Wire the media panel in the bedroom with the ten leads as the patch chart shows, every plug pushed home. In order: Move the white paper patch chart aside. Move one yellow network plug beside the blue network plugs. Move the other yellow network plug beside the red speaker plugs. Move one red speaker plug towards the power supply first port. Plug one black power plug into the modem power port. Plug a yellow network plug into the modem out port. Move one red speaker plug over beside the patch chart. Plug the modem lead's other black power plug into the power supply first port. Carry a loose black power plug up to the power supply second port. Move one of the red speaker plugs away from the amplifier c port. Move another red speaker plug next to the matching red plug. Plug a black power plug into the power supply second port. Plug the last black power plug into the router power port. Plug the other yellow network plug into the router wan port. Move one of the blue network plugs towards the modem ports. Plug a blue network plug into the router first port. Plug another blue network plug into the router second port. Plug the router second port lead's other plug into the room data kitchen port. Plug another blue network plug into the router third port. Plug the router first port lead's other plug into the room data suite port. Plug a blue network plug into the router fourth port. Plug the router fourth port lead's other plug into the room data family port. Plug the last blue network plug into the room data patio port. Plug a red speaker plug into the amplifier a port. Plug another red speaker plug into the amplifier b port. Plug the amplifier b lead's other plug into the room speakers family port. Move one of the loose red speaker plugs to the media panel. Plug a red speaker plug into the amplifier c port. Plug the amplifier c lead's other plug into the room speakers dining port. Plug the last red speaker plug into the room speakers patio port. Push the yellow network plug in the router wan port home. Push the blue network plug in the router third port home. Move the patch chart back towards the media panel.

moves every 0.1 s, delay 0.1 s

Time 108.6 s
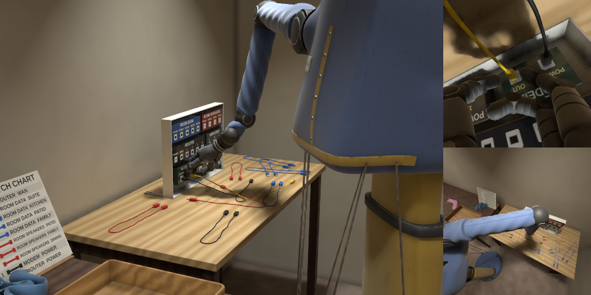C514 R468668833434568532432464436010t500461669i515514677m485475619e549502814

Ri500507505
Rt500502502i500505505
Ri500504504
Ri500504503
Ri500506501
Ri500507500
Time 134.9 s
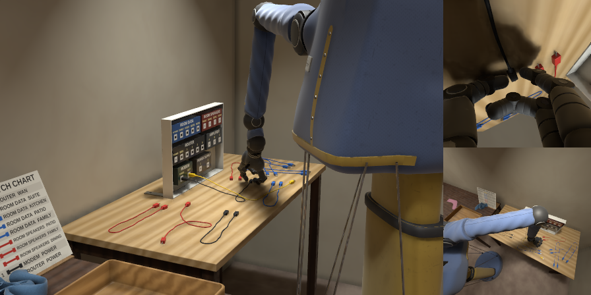C514 R534682861495577563424456548000t500474667i515513678m485475619e548503814

R501502499t500498503
hold
Rt500499499
Rt500499496
Rt500496496i500489494
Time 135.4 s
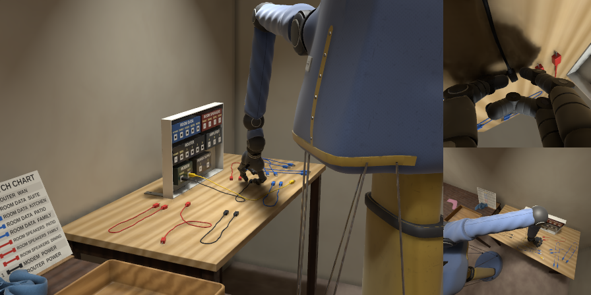C514 R535683861495577563424456548000t500474668i515513678m485475619e548503814

Rt500496496i500479489
Rt500500501i500481489
Rt500503502i500485489
Rt500509502i500483487
Rt500514500i500479484
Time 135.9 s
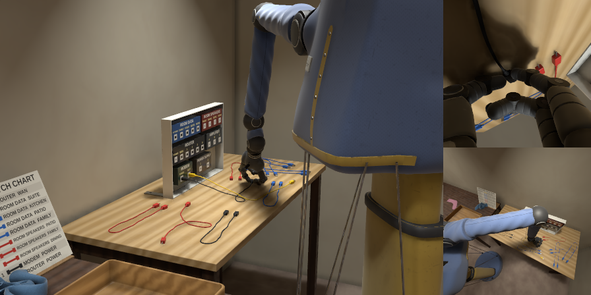C514 R535683861495577563424456548000t500470667i515499670m485475619e548503814

Rt500518498
Rt500520495
Rt500521492
Rt500516493
hold
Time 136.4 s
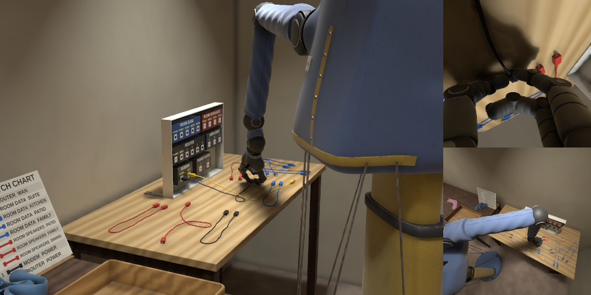C514 R535683861496577563424456548000t500475669i515502671m485475619e548503814

hold
R501487500
R500472499
R497456497500495500500
R494451493500488499500
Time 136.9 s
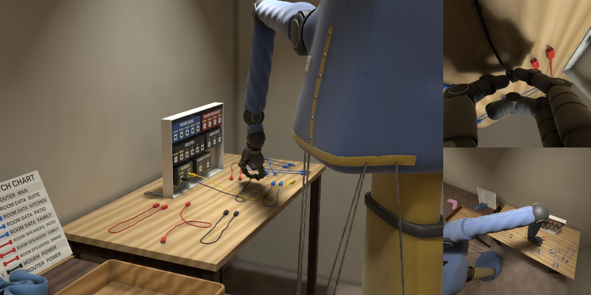C514 R534675861495577563424456548000t500475669i515502671m485475619e548498814

R490463490501480498500
R485482486501473497500
R482493485501470497500
R482494486502469497500
R483495485502468498500
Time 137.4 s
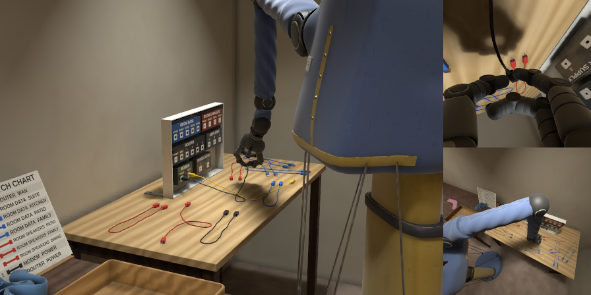C514 R525661854471577557408461507000t500475669i515502671m485475619e545482810

R482494484503468498500
R482494484503468499500
R481494485503468499500
R480494486504468500500
R476494490504470500500
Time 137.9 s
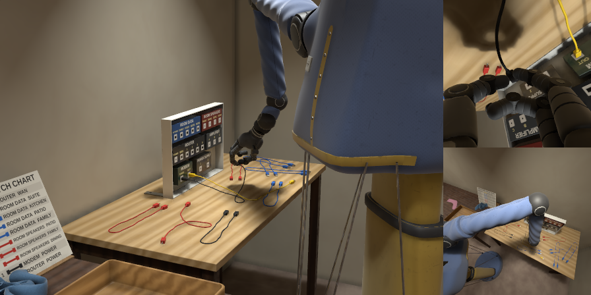C514 R515658846450577540415466459000t500475669i515502671m485475619e543483810

R464493501503477500500
R451493513501485500500
R447500520500493500500
R451509522
R466521516
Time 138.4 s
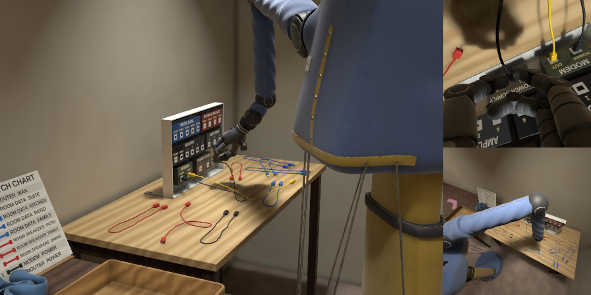C514 R493657850440576526431468435000t500475669i515502671m485475619e542483810

R481527510
R493526504
R496517501
R499508499
hold
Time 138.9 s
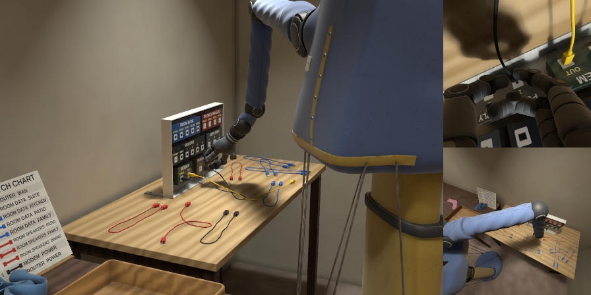C514 R484668855440576526431468435000t500475669i515502671m485475619e544495813

R501500499
hold
hold
R499500500502500500500
R498499501504500499500
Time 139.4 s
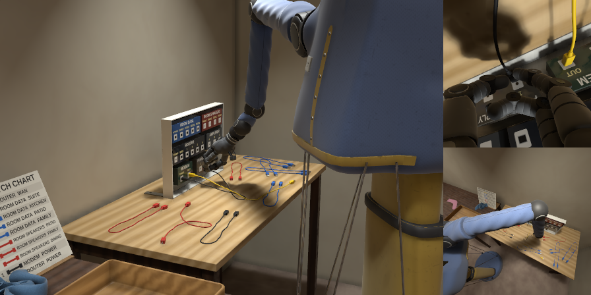C514 R484668855440576527431468435000t500475669i515502671m485475619e544495813

R497499501505500498500
R497499502505501498500
R497500501
R498501501501500499500
R498501501
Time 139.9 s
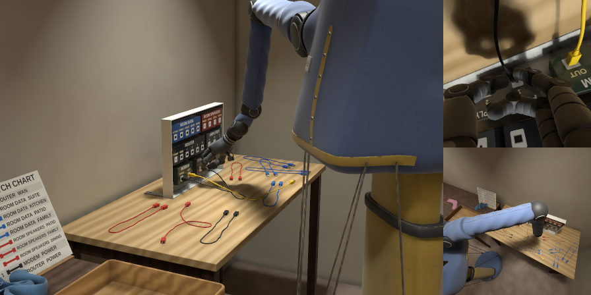C514 R482668856442575532430474434000t500475669i515502671m485475619e544495812

R497500502
R496500502500500499500
R496499502
R497499502501500502500
R498500502503500506500
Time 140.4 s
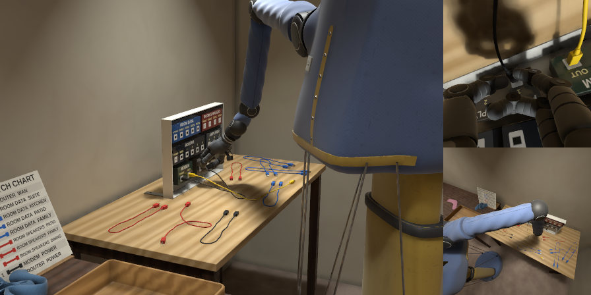C514 R481668856443576532429475434000t500475668i515502671m485475619e544495812

R499501501504500508500
R499500501504499508500
hold
R498499501502500503500
hold
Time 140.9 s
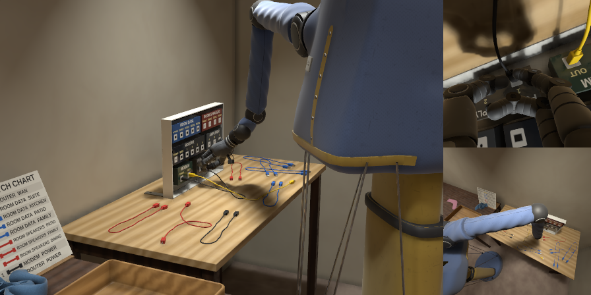C514 R481668856436569534433472432000t500475668i515502671m485475619e545500813

hold
R497498502
R496498502
R494498503
R492498504
R491498505
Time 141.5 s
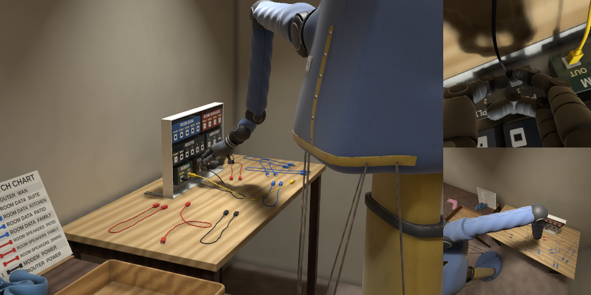C514 R481668856436569535432472432000t500475668i515501670m485475619e545501813

R489498505
R489499506
R489499506t500498500
Rt500498499
Rt500499497
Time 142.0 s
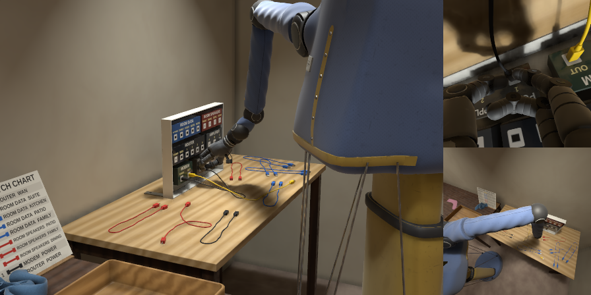C514 R478668857436568535432471432000t500469668i515498668m485475619e545501813

Rt500506495
Rt500512494
Rt500518493
hold
hold
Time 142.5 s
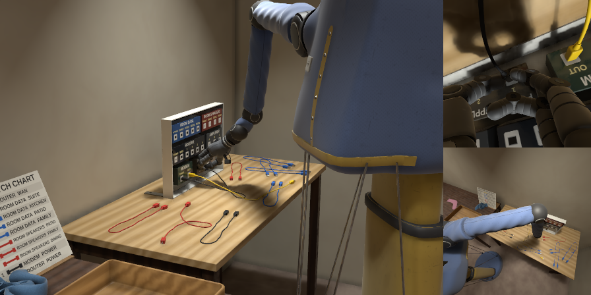C514 R478668857436568535433471432000t500470666i515498667m485475619e545501813

R498499505
R497499505i500479486
hold
R497499506
hold
Ri500479487
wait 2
R499499504
R500499504
R501499503
R502499503
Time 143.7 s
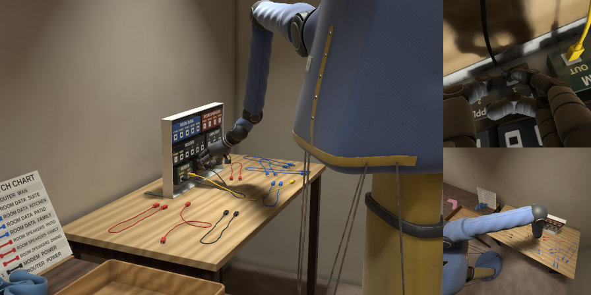C514 R478668857436568535433471432000t500471665i515499667m485475619e545501813

R502499503
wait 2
Rt500499500i500516509
Rt500499500i500523510
Rt500500499i500525510
Rt500500501i500519507
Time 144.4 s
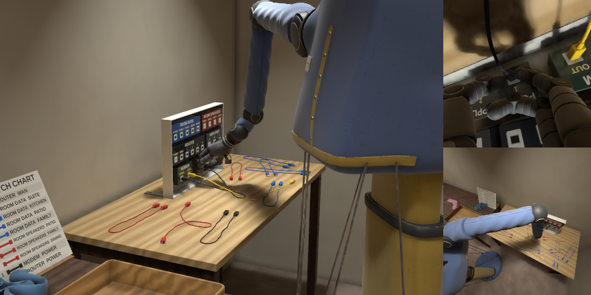C514 R478668858436568535433471432000t500471665i515511675m485475619e545501814

Rt500501500i500514506
Ri500508505
Ri500504505
Ri500501504
Ri500501504
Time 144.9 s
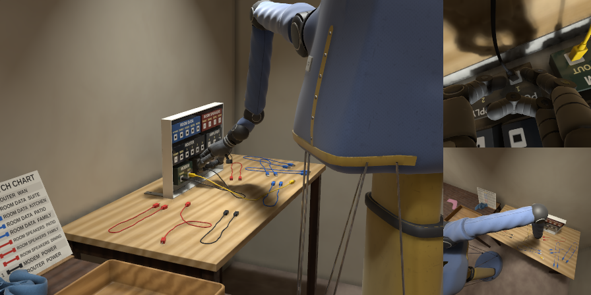C514 R479668858436568535433472432000t500472665i515513678m485475619e545501813

Ri500503503
Ri500506502
Ri500509501
R500500500i500511500
R509498495i500513499
R522496489i500513500
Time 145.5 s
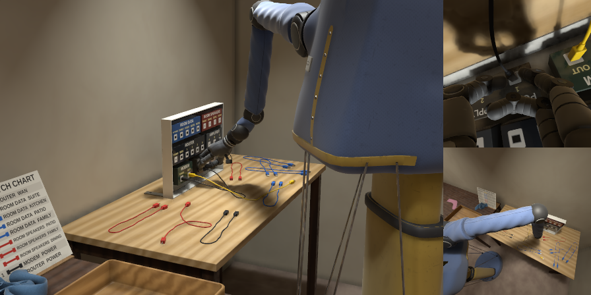C514 R479668858436568535433471432000t500472665i515512677m485475619e545501813

R537493482i500502500
R547490478i500494501
R551487475i500491501
R549486476i500492500
R542488480
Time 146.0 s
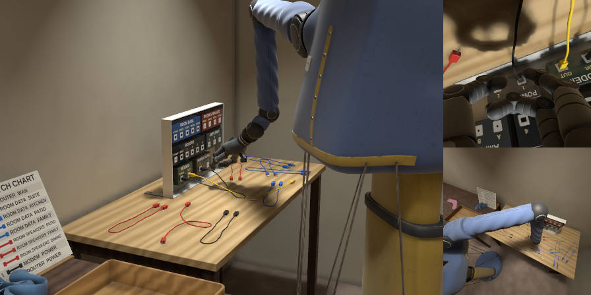C514 R500663847436568535432472432001t500472665i515516678m485475619e544495813

R534491483
R524494488i500499500
R516497492
R508499495
hold
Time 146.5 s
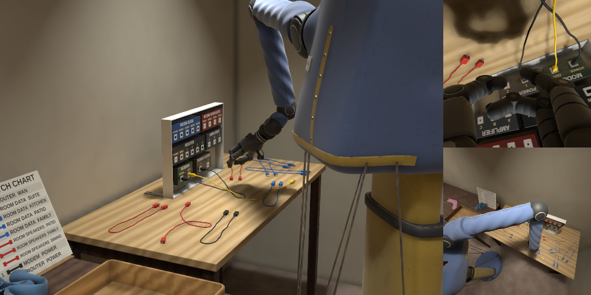C514 R513659841436568535433472432000t500472665i515513678m485475619e544495812

hold
R501500499
hold
B499501495
B498503486
B498505476
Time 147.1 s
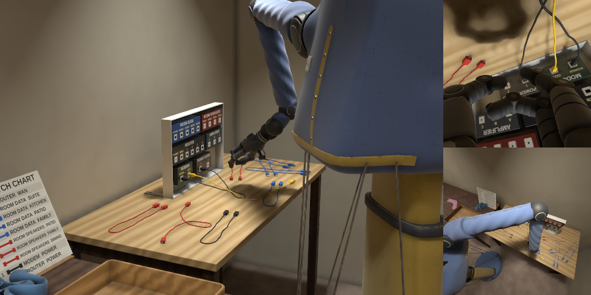C514 R515659841436568536432471432000t500472665i515513678m485475619e545495813

B497506466
B495508456
B494510447
B494512439
B494513432
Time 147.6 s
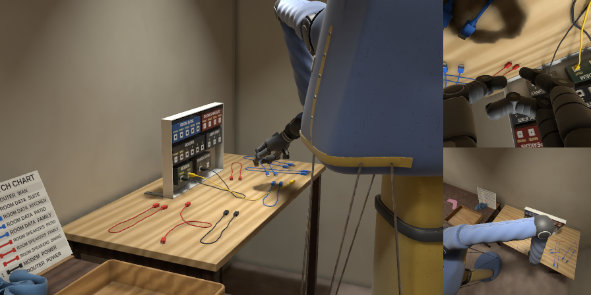C514 R553659848442568545423471444000t500472665i515513678m485475619e584495815

B493514427
B492515422
B492516419
B492516417
B491516416
